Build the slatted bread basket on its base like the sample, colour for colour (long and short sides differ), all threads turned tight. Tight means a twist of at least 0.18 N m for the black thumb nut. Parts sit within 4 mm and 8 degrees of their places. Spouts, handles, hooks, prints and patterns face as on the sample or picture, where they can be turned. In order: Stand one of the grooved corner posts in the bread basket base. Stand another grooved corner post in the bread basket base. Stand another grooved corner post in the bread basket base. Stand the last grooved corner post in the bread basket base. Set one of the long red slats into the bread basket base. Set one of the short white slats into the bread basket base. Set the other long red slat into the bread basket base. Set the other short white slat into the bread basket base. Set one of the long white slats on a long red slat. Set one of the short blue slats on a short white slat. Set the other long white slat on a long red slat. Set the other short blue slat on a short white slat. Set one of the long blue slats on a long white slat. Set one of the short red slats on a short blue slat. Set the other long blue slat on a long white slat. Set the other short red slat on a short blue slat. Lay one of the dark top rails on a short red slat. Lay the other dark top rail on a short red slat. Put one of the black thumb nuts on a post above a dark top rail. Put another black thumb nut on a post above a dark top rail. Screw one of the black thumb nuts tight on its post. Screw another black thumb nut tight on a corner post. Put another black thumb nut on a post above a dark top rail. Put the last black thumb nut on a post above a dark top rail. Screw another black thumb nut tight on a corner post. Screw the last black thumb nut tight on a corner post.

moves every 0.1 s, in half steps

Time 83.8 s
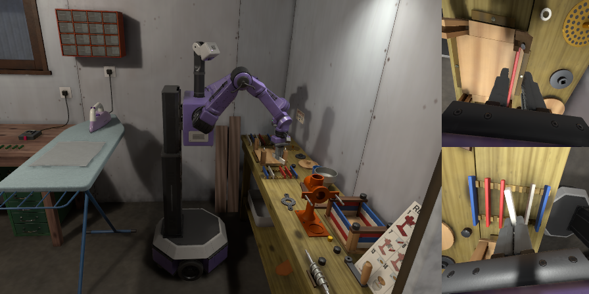C522 R588662618500600500409500458006e528552599 L600659695500600500600500509024e533569729

R500456516501450502500 L467470619
R501462520500452500500 L464488632
R502470527500452500500 L462496636e458474593
R501476533500454500500 L461500637e455480593
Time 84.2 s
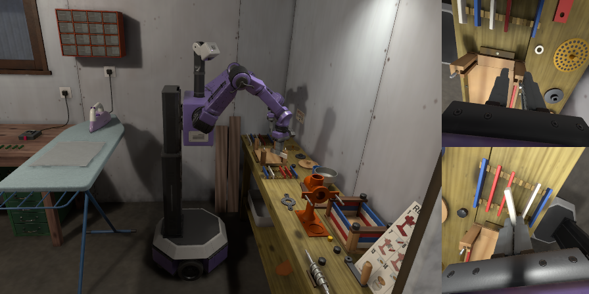C522 R588656622500600500423500436006e526551595 L595656715500600499600500509024e527563742

R501482538500452500500 L461500637e454486591
R502488546500452500500 L461502637
R501494551500450500500 L461502637
R502496556500450500500 L461504637
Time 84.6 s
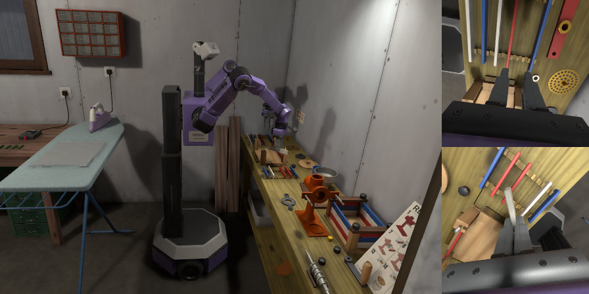C522 R588654629500600500443500418006e527552595 L589657737500600499600500509024e519561756

R502498558502450499500 L463520633
R500500560502450499500 L465538623
R500500560502450499500 L473566598
R502500558500452500500 L480586569
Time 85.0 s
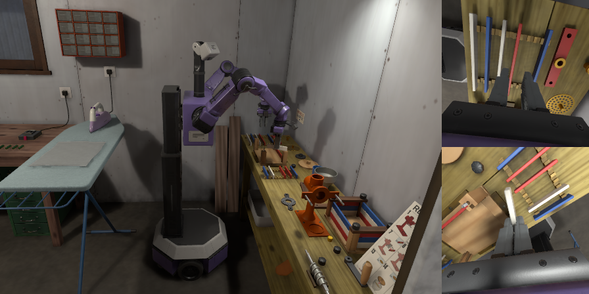C522 R588654638500600500468500405006e530554596 L584663756500600499600500509024e513563767

R502500558500452500500 L488588539
R502500558501452502500 L493574519
R502500556501452502500 L498546507
R500500552500454500500
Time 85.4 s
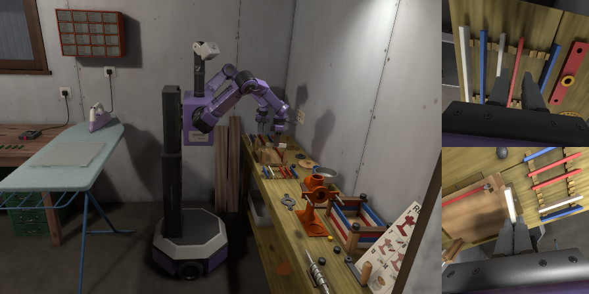C522 R589654647500600500494500400006e534557599 L582674759499600500600501509024e516568769

R500500544502462499500
R500500534502472499500
hold
R499500508500492500500
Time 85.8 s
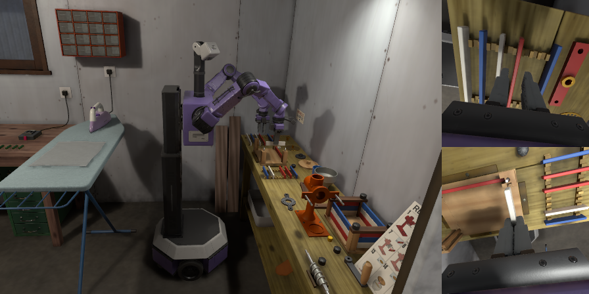C522 R589654652500600500509500400006e536559600 L582675759500600500600500509024e517568769

hold
hold
hold
R500512500500502500500 L500518500
R502526499 L500538500502500499500
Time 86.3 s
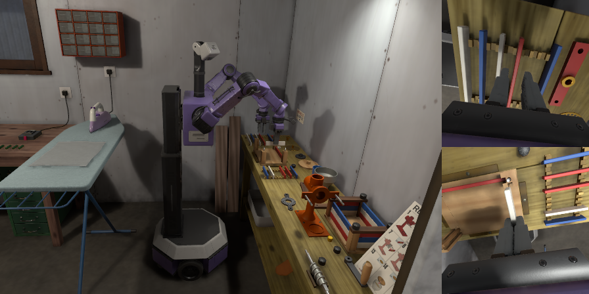C522 R589654653500600500510500400006e536559601 L582675759500600500600500509024e517568769

R502538499 L500552500
R502542499 L502554499e521528503
R500538500 L502540499e515524506
R497532500 L500528500500500500476e509518505
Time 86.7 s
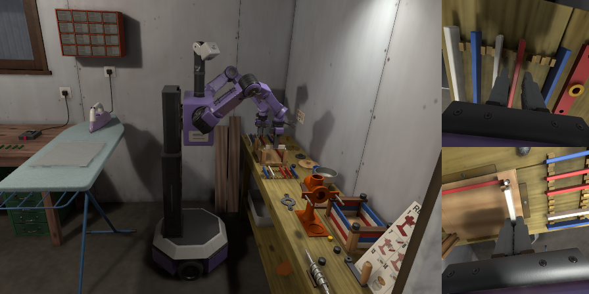C522 R589660652500600500509500400006e538561602 L583683759500600500600500509024e520572769

R497526500e506506513
R497522500
R500514500
hold
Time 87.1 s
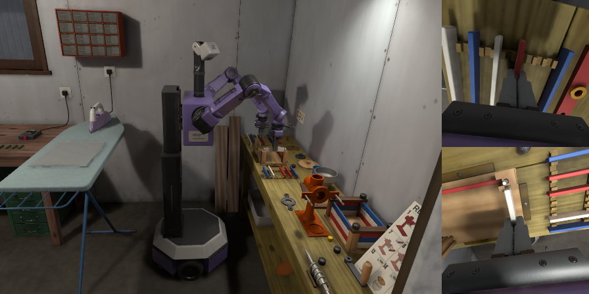C522 R588664652500600500509500400006e539562603 L583684759500600500600500509006e521573770

hold
hold
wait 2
R501518502
R503536500
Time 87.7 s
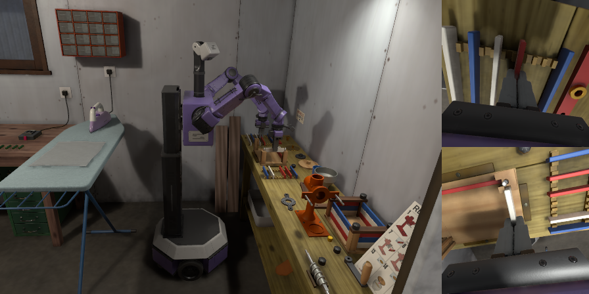C522 R588665652500600500509500400006e539562604 L583684759500600500600500509006e521573770

R503562500
R503576500
R500574500
R500562500
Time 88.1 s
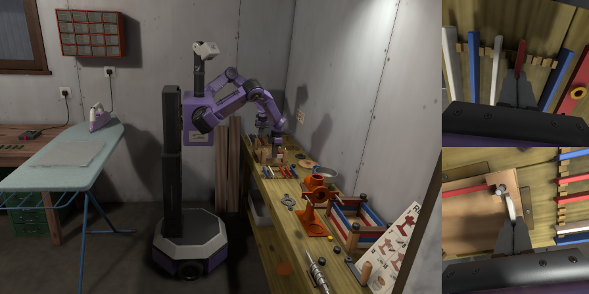C522 R589677652500600500509500400006e543567606 L583684759500600500600500509006e521573770

R500546500
R500534500
R500522500
hold
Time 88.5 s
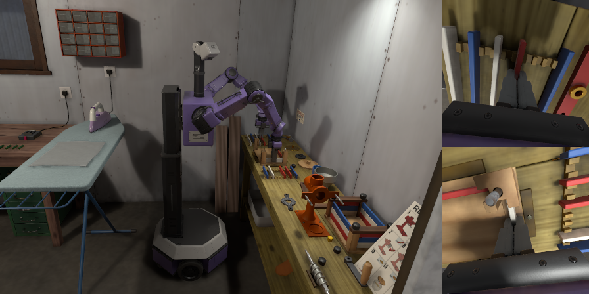C522 R589682652500600500509500400006e545570608 L583684759500600500600500509006e521573770

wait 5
R501500502
hold
hold
R500500500500500500518 L500484500
R500498500 L500460500
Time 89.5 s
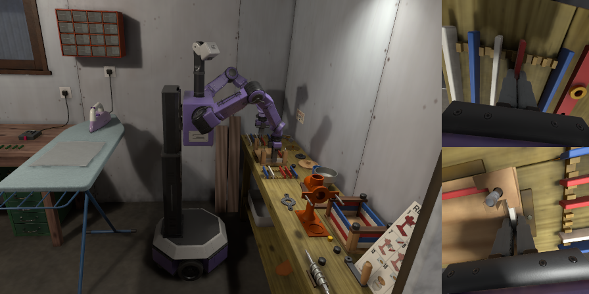C522 R589682652500600500509500400012e546570608 L583684759500600500600500509006e521573769

R500480500 L500422500
R500456500500502500500 L499390498
R500428500500508500500 L496370493
R499410498500516500500 L495366481
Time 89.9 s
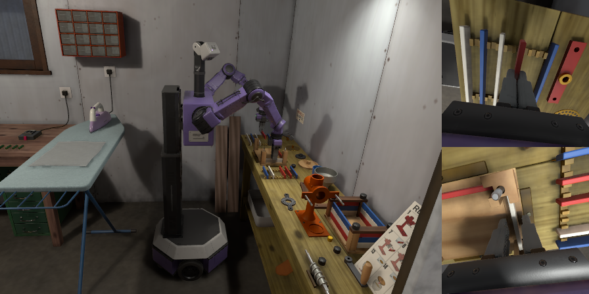C522 R589677652500600500508500400024e544568607 L583670759500600500600500509006e515566769

R499408498500530500500 L490388451
R498416494500540500500 L485418416
R497430487498548501500 L479454385
R496444477498550501500 L476478366e503466445
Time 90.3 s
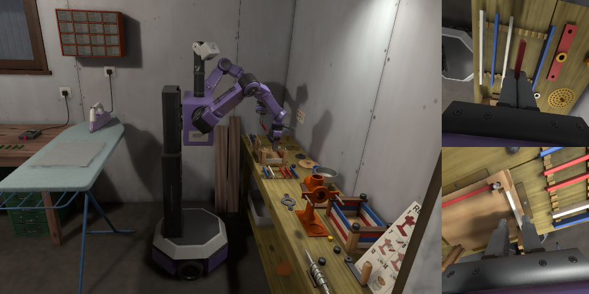C522 R588663652500600500489500401024e538560605 L581654749500600500600500509006e509558764

R492458465498550501500 L473494356
R488468455500552500500 L472500351
R484480443500552500500 L472500351
R483488433500554500500 L472500351
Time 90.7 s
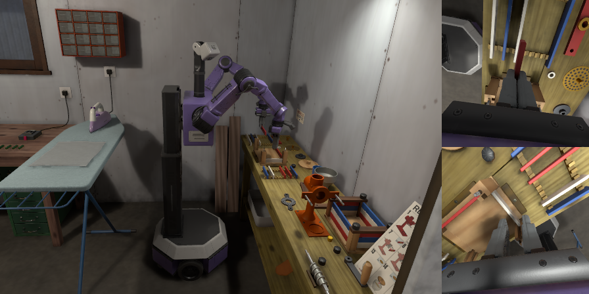C522 R587657646500600500462500408024e532555603 L577654726500600501600500509006e512553754

R480494426500554500500 L472500351
R480498423500554500500 L472502351
R481502424500552500500 L474500357
R481506427498552501500 L474500366
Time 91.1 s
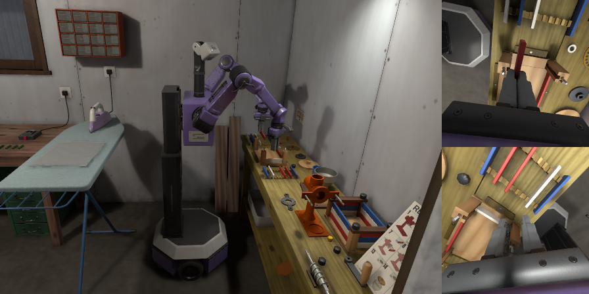C522 R584656634500600500437500423024e526551599 L572654703500600501600500509006e514551740

R483512433498552501500 L479500387497498500500
R483518439498554501500 L483500415
R486526449500554500500 L490500448
R487534456500554500500
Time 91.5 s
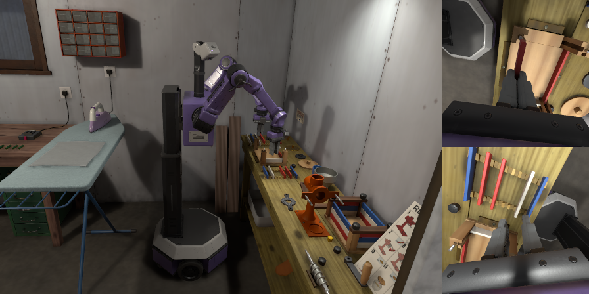C522 R581659624500600500417500444024e523549598 L569654687500600500600500510006e516551731

R490542464500552500500
R493550470500552500500
R495556478500550500500
R496558485500548500500
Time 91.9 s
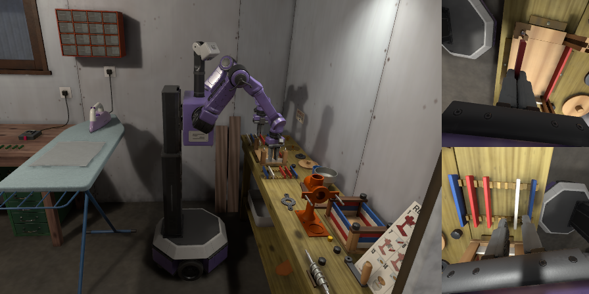C522 R580666619500600500405500470024e526550600 L569654686500600500600500510006e516551730

R496552493498540501500
R497542497498532501500
R499528498
R500514500499510498500
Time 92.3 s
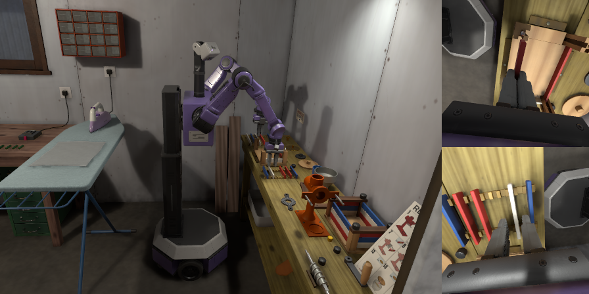C522 R580674618499600500401499489024e530553604 L569654686500600500600500510006e516551730

hold
hold
hold
R500518500 L500518500
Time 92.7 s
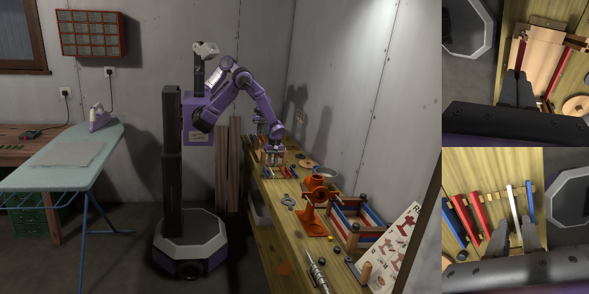C522 R580674618500600499400500491024e530553605 L569654686500600500600500510006e516551730

R500538500 L498534501
R500552500 L498548501
R500554500 L500548500
R500542500 L500542500
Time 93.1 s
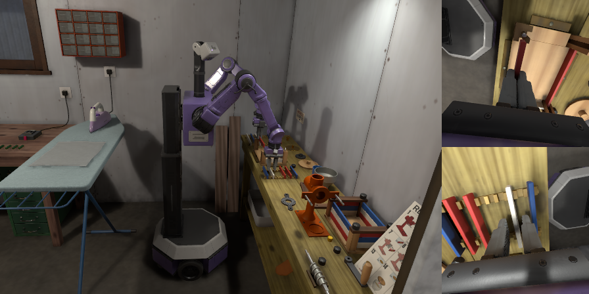C522 R580680618500600499400500491024e534557606 L569659686500600500600500510006e518553729

R500528500502500499500 L500534500
hold
hold
L500504500
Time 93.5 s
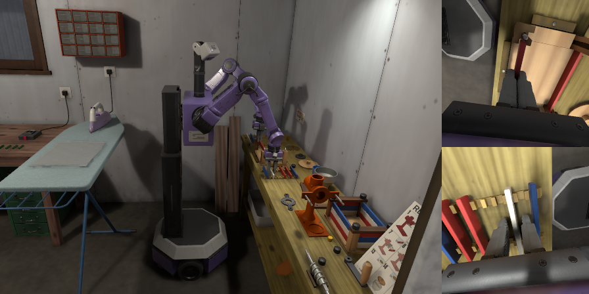C522 R580684618500600500400500491024e536559606 L569664686500600500600500510006e520554728

R500500500500500500476
hold
R500500500
hold
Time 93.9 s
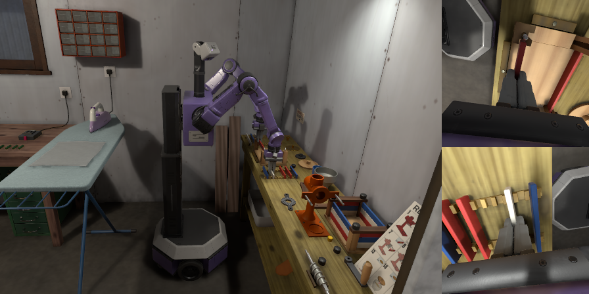C522 R580684618500600500400500491006e536559606 L569664686500600500600500510006e520554727

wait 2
L500516500
L500534500
L500560500
L500574500
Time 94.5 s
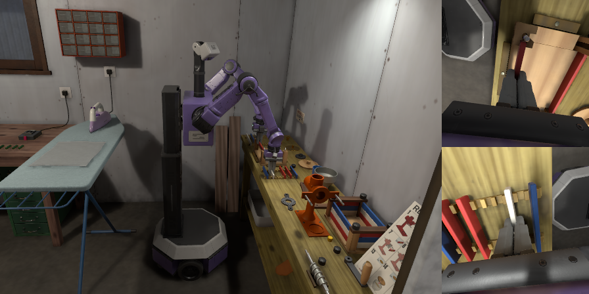C522 R580684618500600500400500491006e536559606 L569668686500600500600500510006e522556726

L500572500
L498560501
L498546501
L497534500
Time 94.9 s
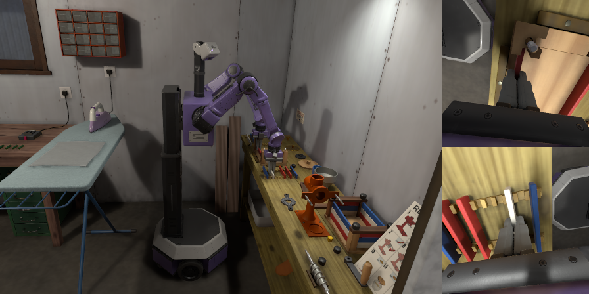C522 R580684618500600500400500491006e536559606 L569679686500600500600500510006e527561723

L500522500
hold
hold
hold
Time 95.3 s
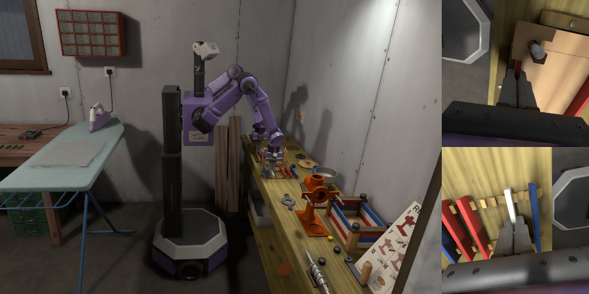C522 R580684618500600500400500491006e536559606 L569681686500600500600500510006e528562722

hold
hold
Re504504471
Re506510445
R500500500e507516424
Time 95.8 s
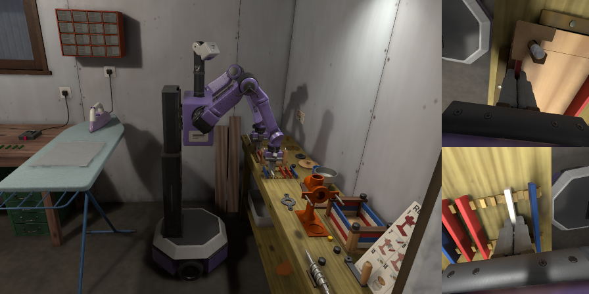C522 R579684618500600500400500491006e537559602 L569681686500600500600500510006e528562722

Re506522417
Re505528412
Re504536405
Re503546401
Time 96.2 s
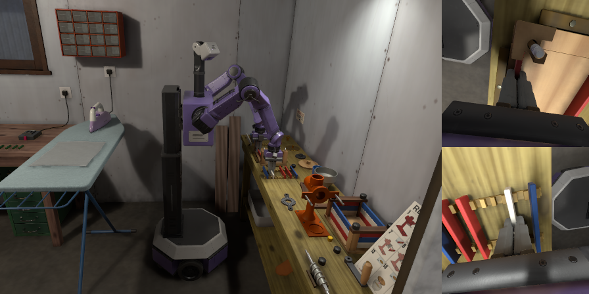C522 R579684618500600500400500491006e537563589 L569681686500600500600500510006e528562722

R500500500e502556399
Re500566401
Re499574405
Re495584407
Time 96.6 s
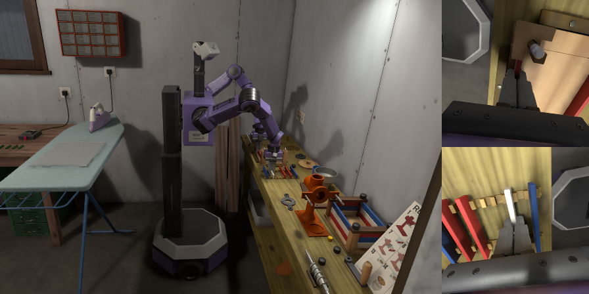C522 R579684618500600500400500491006e537572573 L569681686500600500600500510006e528562722

Re492592413
Re490596420
Re489598431
Re488598442
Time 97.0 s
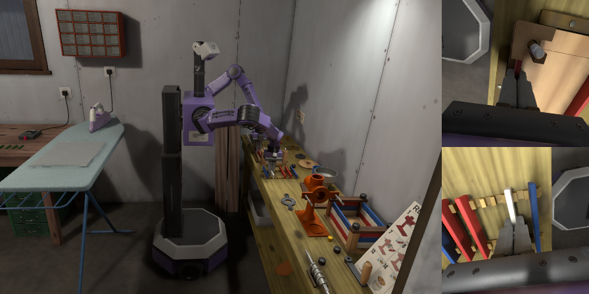C522 R579684618500600500400500491006e536586560 L569681686500600500600500510006e528562722

R502494499e487584456 L500502500500500500518
R502474499e484550469
R502448499500502500500e482514479 L500496500
R500416500500510500500e480482485 L500478500
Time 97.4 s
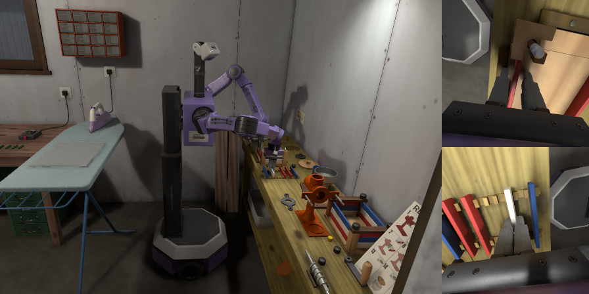C522 R580680617500600500400500492006e534596554 L569681686500600500600500510024e528563722

R498394501500518500500e478466490 L498454501
R498382504500532500500 L498422501e469464531
R499386511500542500500 L499400506
R501402526500548503500 L501386517
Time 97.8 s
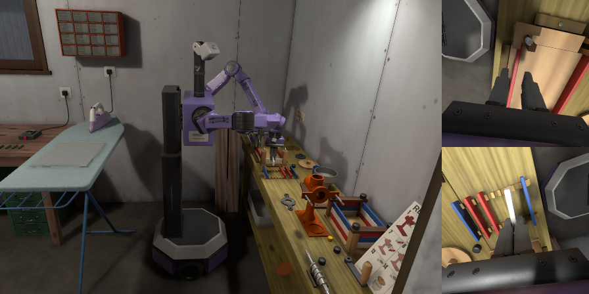C522 R580662618501600500400501509006e530590553 L569670687500600500600500510024e524558725

R502426546500550503500 L502392540
R503452573498550501500 L505420574
R504474596500552500500 L508452606
R504488614500552500500e550454588 L510478627
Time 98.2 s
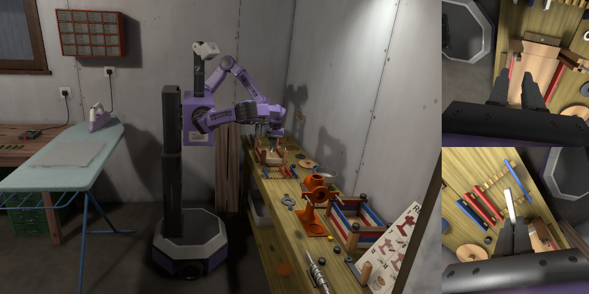C522 R580654629500600500407500536006e533582560 L570657698500600500600500510024e516551736

R506494623500554500500e551462598 L511492637
R506498625500554500500 L510498640
R506500625502554499500 L509500641
R504500627502554499500 L509500641
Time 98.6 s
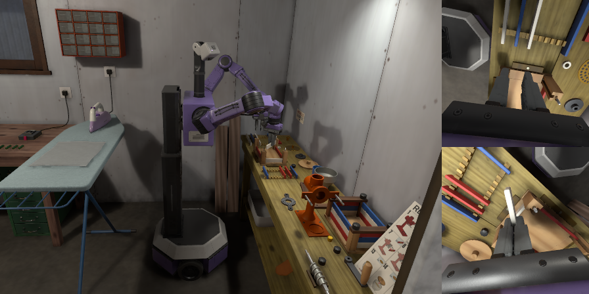C522 R581654649500600499421500561006e541575577 L572656720500600500600500510024e512552749

R504500627502552499500e531480615 L509500641
R504500627502552499500e525486617 L510502643
R504502627502552499500e521494618 L510508640
R506502625502554499500e512496620 L511524634
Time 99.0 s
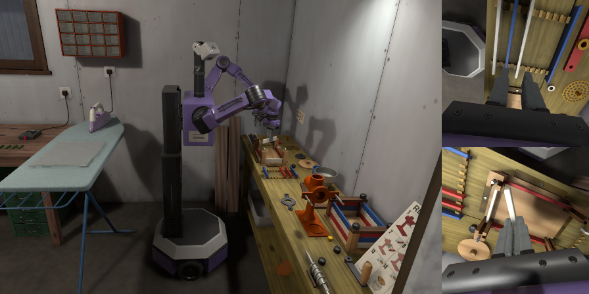C522 R582654669500600499442501581006e546572596 L573657742500600500600500510024e507555762

R506500625502554499500e506502623 L509544623
R506500625502554499500e500508622 L507572596
R506500625502552499500e495516622 L504588567
R506500623502550499500e491524620 L503584534502502499500
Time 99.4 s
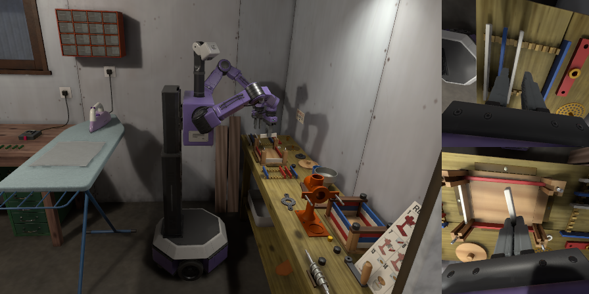C522 R583654688500600499468501595006e546573615 L575668757500600500600500510024e508561770

R506500613503548500500 L500566516
R505500593503540500500 L500540503
R501500567502530499500 L500518500
R502500537
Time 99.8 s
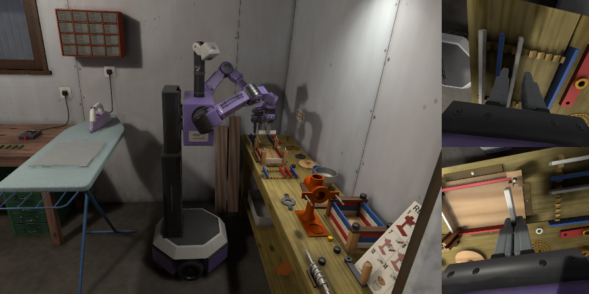C522 R584654703500600500489500599006e544577631 L575675759500600500600500509024e512565771

R501500517 L500500500500500500500
hold
hold
hold
R502512499 L500518500
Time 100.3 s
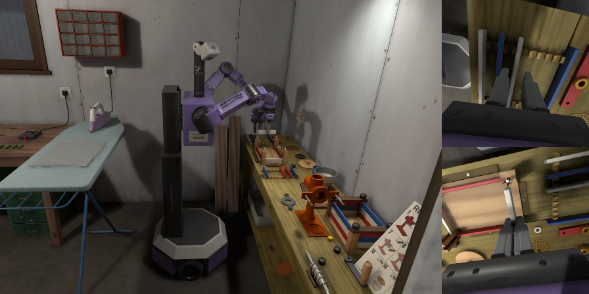C522 R584654704500600500491500600006e544578633 L575675759500600500600500509024e512565771

R502524499501502502500 L499536498
R502538499 L499552498
R500542500 L502554499
R500538500 L502542499
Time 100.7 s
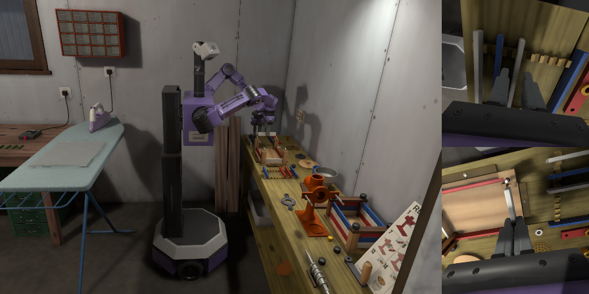C522 R584659704499600500492500600006e545580634 L575681759500600500600500509024e515568770

R500532500 L500528500500500500476
R500526500
R500522500
hold
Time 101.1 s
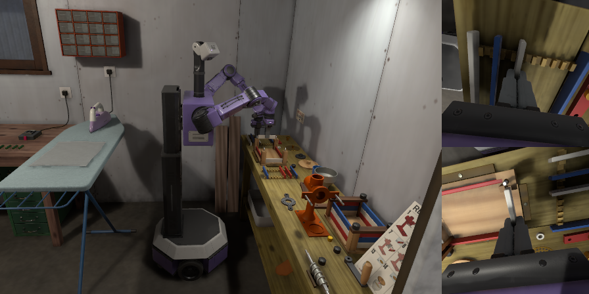C522 R584663704500600500492499600006e545582635 L575684759500600500600500509006e517569770

hold
R500504500
hold
hold
hold
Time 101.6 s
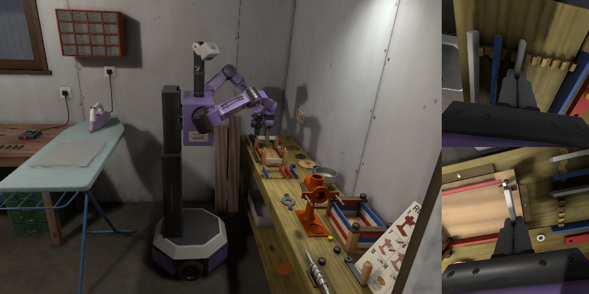C522 R584665704500600500492500600006e545582635 L575684759500600500600500509006e517569770

R500516500
R500536500e507518502
R500562500e512534505
R501576502499500498500
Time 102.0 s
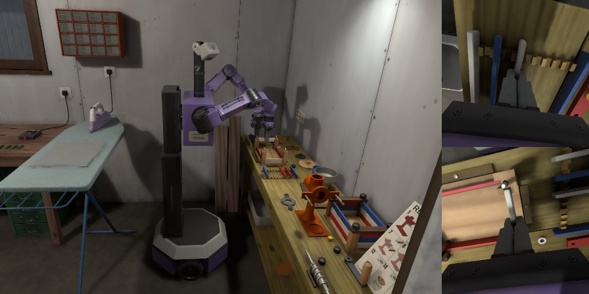C522 R584668704499600500492500600006e546585635 L575684758500600500600500509006e517569770

R501572502
R501560502
R502546499
R500536500
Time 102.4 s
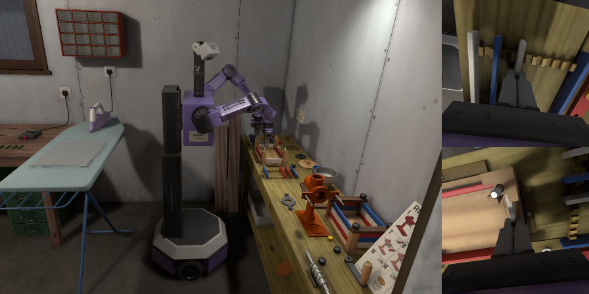C522 R584679704500600500492500600006e547590637 L575684758500600500600500509006e517569770

R500522500
R500512500
hold
hold
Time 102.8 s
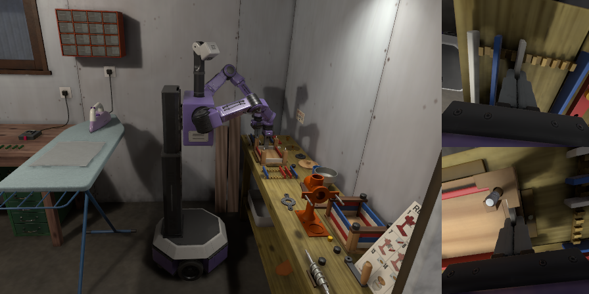C522 R584682704500600500492500600006e547591637 L575684758500600500600500509006e517569770

hold
R501502502500500500518
hold
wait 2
R500488500 L500494500
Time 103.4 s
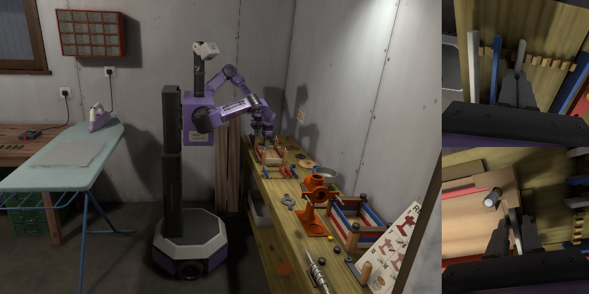C522 R584682704500600500492500600024e547592637 L575684758500600500600500509006e517569770

R500468500 L500474500
R500436500500504500500 L500442500
R500404500500510500500e490452485 L500406500
R502386493500522500500e488442479 L499378496
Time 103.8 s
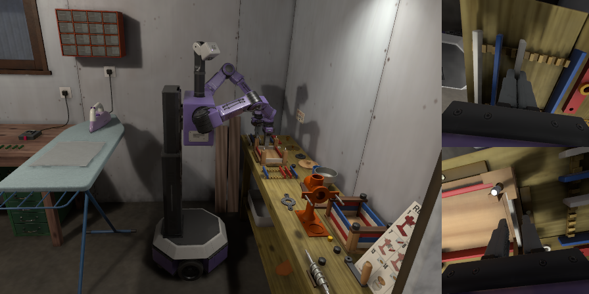C522 R584675704500600500493500600024e546587636 L575677759500600500600500509006e513566770

R506386482500534500500 L502364490e439450499
R513408460500542500500 L511374470e457456486
R522436432498548501500 L524402438
R533462405498550501500 L537436404
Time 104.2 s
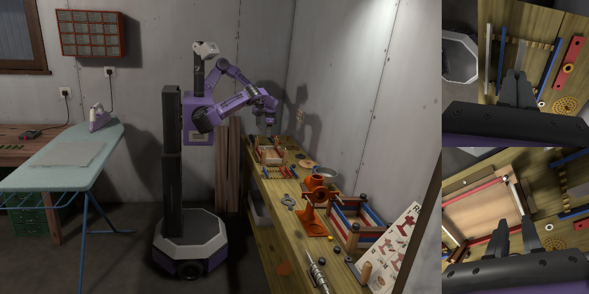C522 R585659700501600500513500599024e545577631 L576658755500600500600500509006e506558769

R540480383501552502500 L548466379
R546492371501554502500e500462416 L553486364
R546498365500554500500e499468415 L555496360
R545500363498554501500e497476419 L554500359
